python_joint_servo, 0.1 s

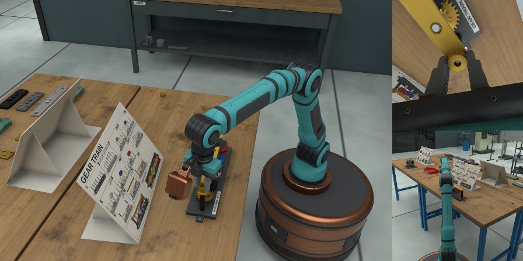R joints -54 23 67 0 90 -11, 551 668 981, -1 0 -100, -91 42 1, 26. Base. Camera 450 1478 1818, 12 -79 -60, -99 -15 0
arm.servo_j([-0.937, 0.407, 1.170, 0.005, 1.565, -0.197])
arm.gripper.move(0.026)
base.move(0.000, 0.000, 0.000)

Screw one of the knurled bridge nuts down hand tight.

arm.servo_j([-0.940, 0.408, 1.171, -0.002, 1.563, 0.408])
arm.gripper.move(0.016)
